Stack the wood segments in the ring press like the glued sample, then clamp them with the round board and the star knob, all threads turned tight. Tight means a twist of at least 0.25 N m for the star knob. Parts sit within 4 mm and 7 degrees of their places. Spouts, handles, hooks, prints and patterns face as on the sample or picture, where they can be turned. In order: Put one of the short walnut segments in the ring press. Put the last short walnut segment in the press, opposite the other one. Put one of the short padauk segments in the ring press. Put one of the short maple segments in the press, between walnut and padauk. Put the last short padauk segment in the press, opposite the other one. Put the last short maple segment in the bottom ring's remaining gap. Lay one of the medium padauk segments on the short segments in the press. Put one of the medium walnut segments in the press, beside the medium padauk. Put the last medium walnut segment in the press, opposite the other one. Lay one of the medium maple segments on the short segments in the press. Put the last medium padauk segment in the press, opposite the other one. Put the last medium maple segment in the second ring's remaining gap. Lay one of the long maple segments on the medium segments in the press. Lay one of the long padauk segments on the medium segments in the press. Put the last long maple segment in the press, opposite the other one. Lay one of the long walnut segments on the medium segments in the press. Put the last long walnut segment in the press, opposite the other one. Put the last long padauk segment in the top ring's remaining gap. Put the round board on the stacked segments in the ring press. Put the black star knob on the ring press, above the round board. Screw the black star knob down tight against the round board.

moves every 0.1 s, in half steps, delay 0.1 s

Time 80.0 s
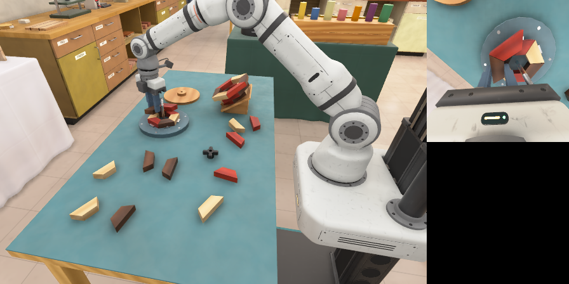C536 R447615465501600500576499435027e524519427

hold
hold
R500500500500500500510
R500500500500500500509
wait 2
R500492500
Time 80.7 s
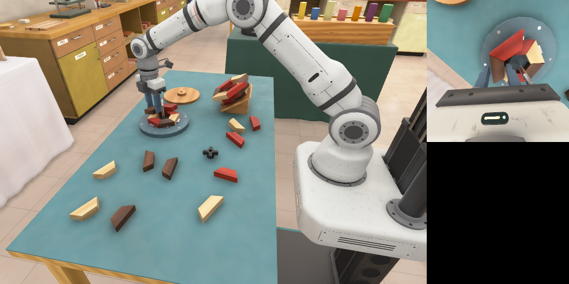C536 R447615465501600500576499435036e524519427

R500478500
R499462492
R496450478500498500500
R488450453500496500500
R480458425500494500500
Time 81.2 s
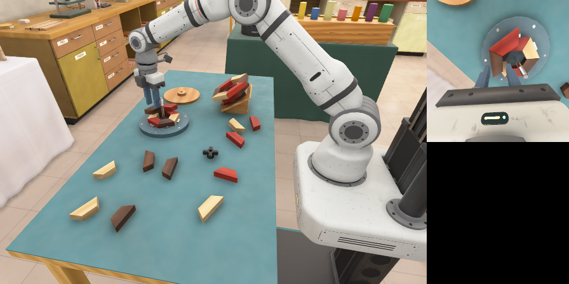C536 R447608463501600500576500435036e526517426

R474472402500492500500
R473484392500492500500
R475492390498492500500
R477498392498490500500
R481504391500490500500
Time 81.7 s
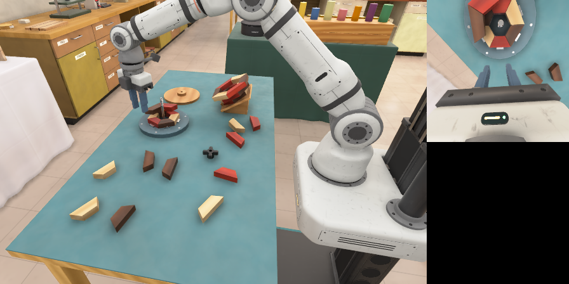C536 R441601439501600500580500440036e526513414

R485506389500492500500
R489508387500492500500
R493510388498492500500
R497512388498490500510
R503514389500490500500
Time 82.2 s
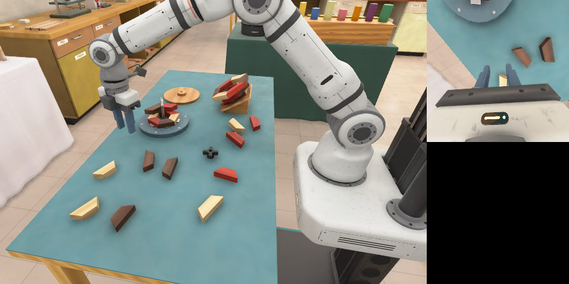C536 R437603410501600501585500447036e524512401

R507514389500492500500
R511516391500492500500
R515518390498492500500
R519518390498492500500
R523520392500492500500
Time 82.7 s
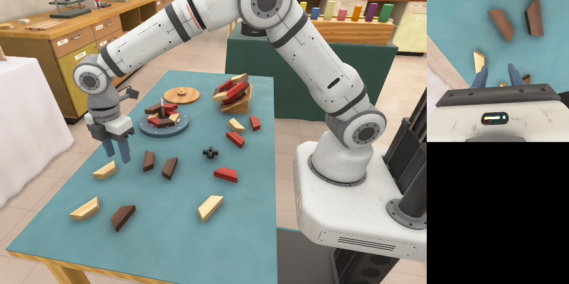C536 R439607381501600501589500454046e525511388

R523520394500492500500
R524522402500492500500
R521520414498492500500
R517516434498494500500
R511512457
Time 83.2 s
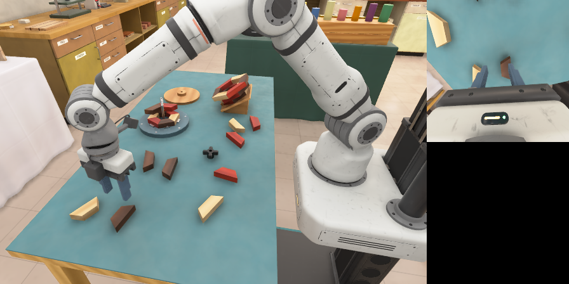C536 R445613355501600501592500460046e526512376

R506508477
hold
hold
hold
R500512500
R500526500
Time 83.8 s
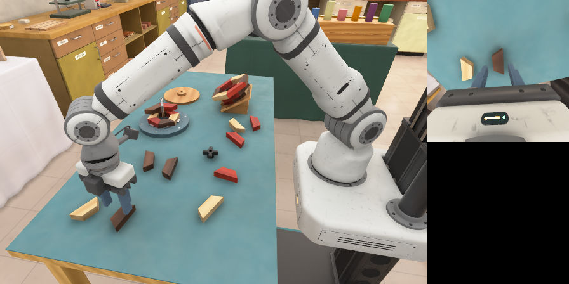C536 R447614349500600500592500461046e526513373

R500538500
R500536500
R502528500
R502518500
hold
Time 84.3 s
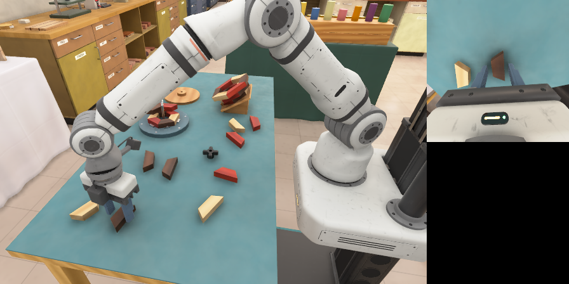C536 R447622349500600500592500461046e524516372

R500502500
R500500500500500500460
R500500500500500500460
R500498500500500500460
R500498500500500500460
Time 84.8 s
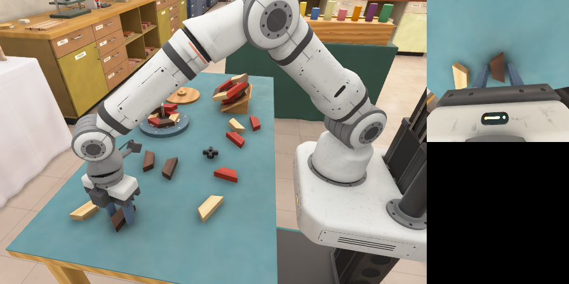C536 R447624349501600500592500461039e523516372

R500498500500500500466
R500500500
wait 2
R500486500
R500474504
R506470526500502500500
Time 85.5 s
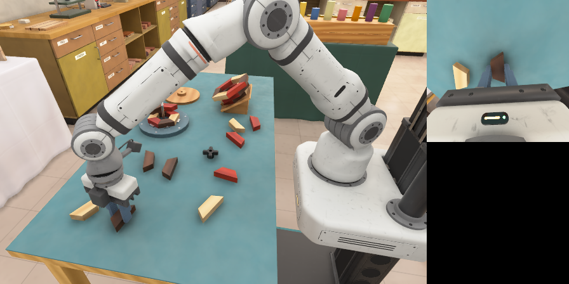C536 R447623349501600500592500461027e523516372

R510476553500504500500
R517478583500508500500
R520480601500510500500
R523482610500510500500
R523484612502510500500
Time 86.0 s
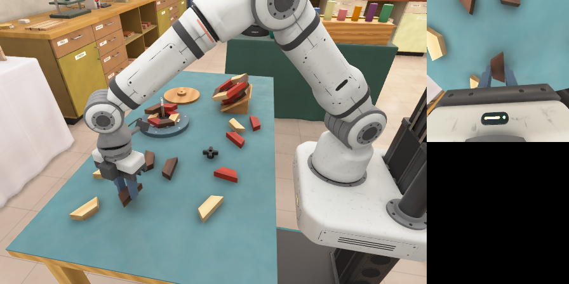C536 R450616364500600500590500457027e528509380

R523484612502510500500
R523484612502510500500
R523484612500510500500
R523484612500510498500
R523484612500510498500
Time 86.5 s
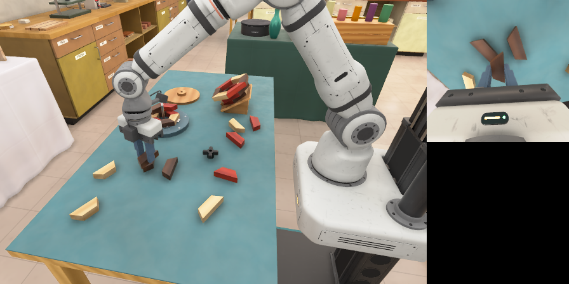C536 R456612394500600500586500449027e534503394

R523486612502510500500
R523486612502510500500
R523488610502510500500
R521488611500510500500
R521488609500510500500
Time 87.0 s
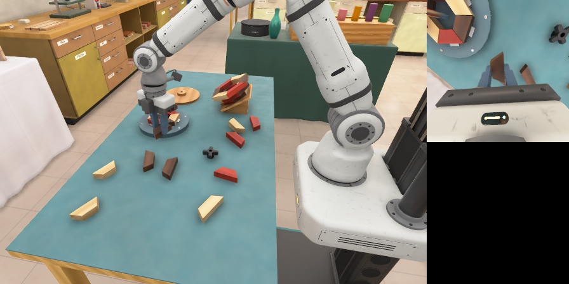C536 R462609423501600500581499441027e539500406

R520490599500510500500
R519494585502508500500
R513498559
R507500536502502500500
R503502516500502500500
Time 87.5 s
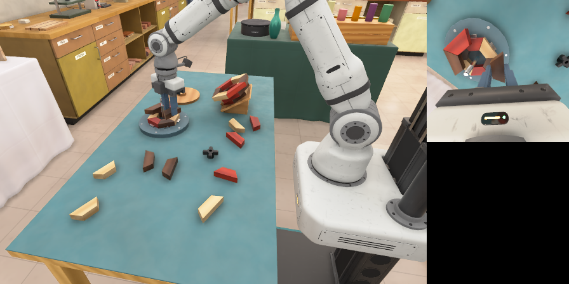C536 R466607446501600500577499436027e541501416

hold
hold
hold
hold
R500510500
R500520500
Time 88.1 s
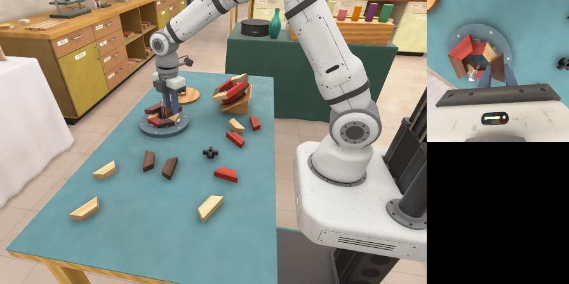C536 R467607448501600500576499435027e541501417

R498526500
R498524502
R498520502
R498516502
R498510500
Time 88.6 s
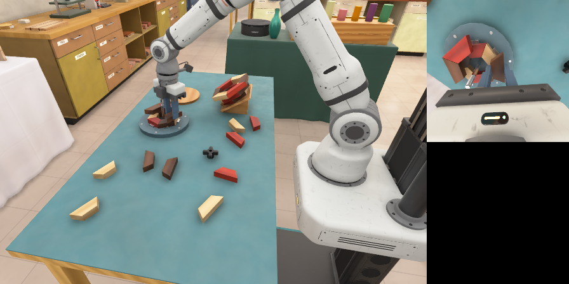C536 R466613448501600500576499435027e538503418

R500506500
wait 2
R500500500
hold
R500500500502500500510
R500500500502500500509
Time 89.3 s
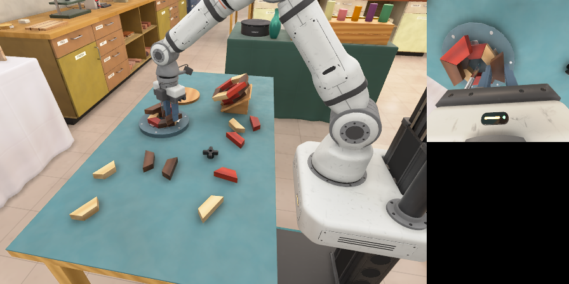C536 R466614449501600500576499435027e537504418

hold
hold
R500496500
R500486500
R500472498
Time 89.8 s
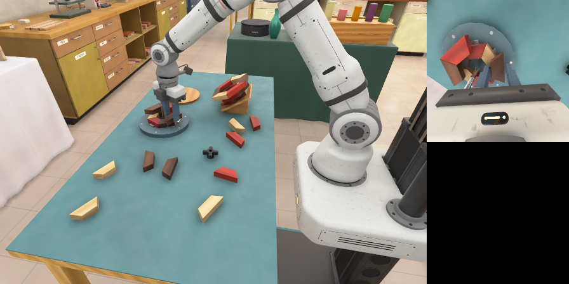C536 R466614449501600501576500435036e537504418

R493464489
R482464471
R464474447500498498500
R448484424500496500500
R439496411498496500500
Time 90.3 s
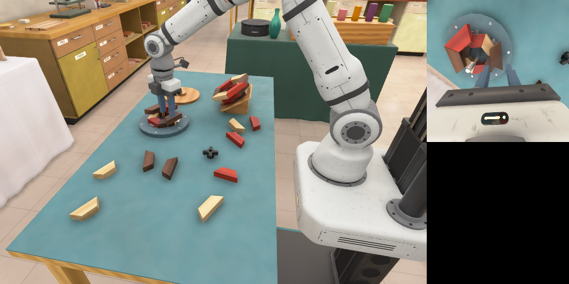C536 R462607443501600501576500435036e538502414

R436504407498496500500
R436508407
R436512407500496500510
R436512407
R436516409500496500500
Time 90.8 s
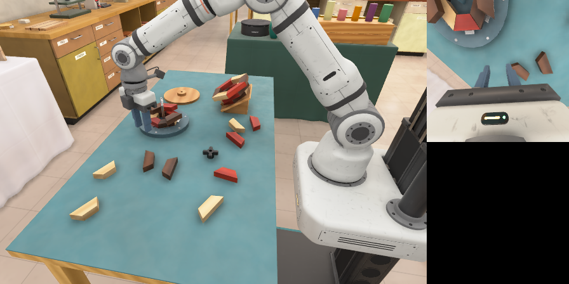C536 R446607419501600501578499438036e528508405

R436518409
R439520411498496502500
R445518420
R454516433
R468514452500498500500
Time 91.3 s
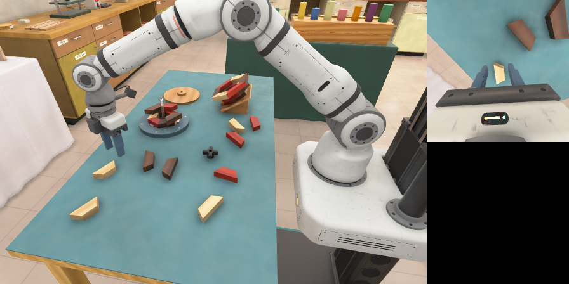C536 R430612396501600500580499440046e517520395

R482512471
R493506489
hold
hold
hold
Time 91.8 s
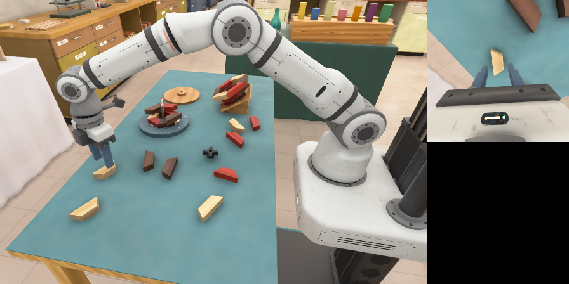C536 R425615389501600501581499441046e513525391

R500512500
R500526500
R500536500
R500536500
R500528500
R500518500
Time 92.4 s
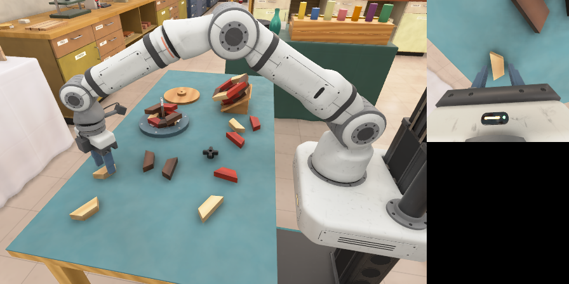C536 R425621389501600500581499441046e511527391

R500508500
hold
hold
R502500500500500500460
R502500500500500500460
R500498500500500500460
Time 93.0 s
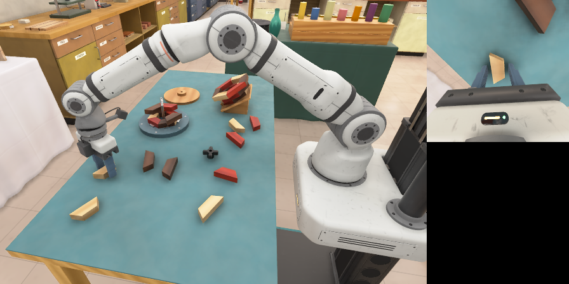C536 R425624389501600500581499441046e511528391

R500498500500500500460
R500500500500500500466
hold
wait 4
R500488500
R502476504500498502500
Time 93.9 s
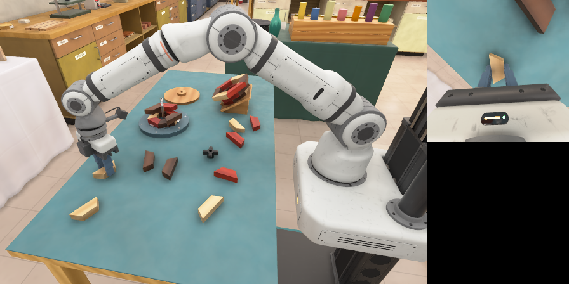C536 R425623389501600500581499441027e511528391

R508468523500490502500
R516470547500480500500
R522470578500466498500
R530472600500456498500
R535472612500452500500
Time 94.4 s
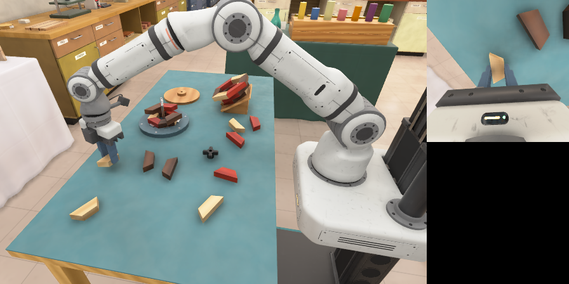C536 R428617398501600500588500453027e514523396

R537474613500450500500
R537474615502450500500
R536476615502450500500
R536478615500450500500
R535480610500450500500
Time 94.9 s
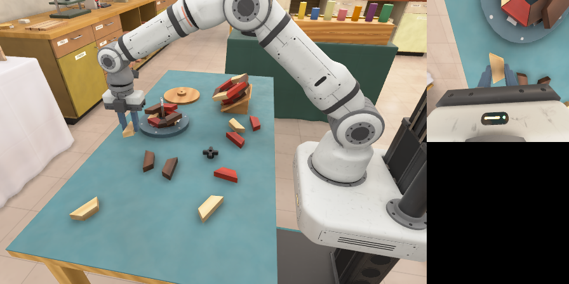C536 R437610428501600500600499495027e521516409

R530484598500456500500
R524490578502464500500
R517496555502476500500
R511498533502484500500
hold
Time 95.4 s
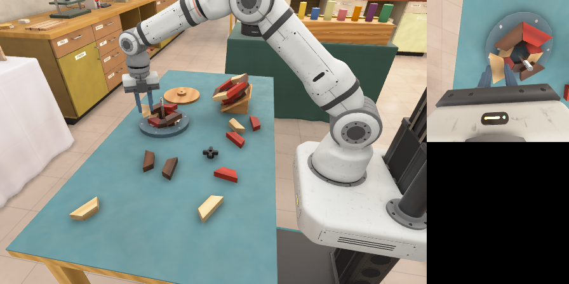C536 R444607451500600500595500530027e525515420

R502500504
hold
R500500500
hold
R500512498498500500500
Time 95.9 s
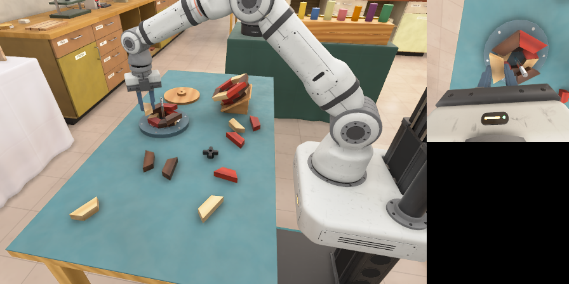C536 R445607453500600501594499533027e526515420

R500522500
R502528500
R504524500
R504520502
R502514502
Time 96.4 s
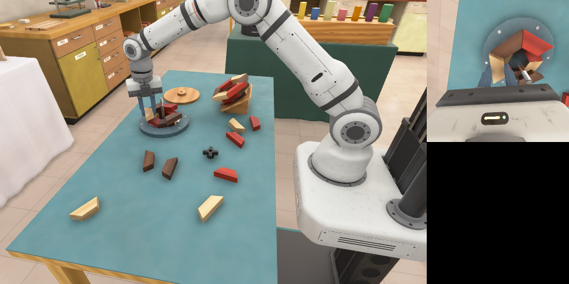C536 R445612452500600500594500533027e524516421

R502510502
R502506500
hold
hold
R500502500500500498510
R500502500500500500509
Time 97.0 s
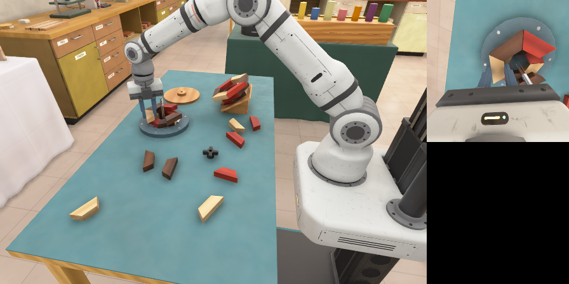C536 R445614453500600500594500533027e524517421

R500502500500500500500
R500500500
R500496500
R500484500
R502470498
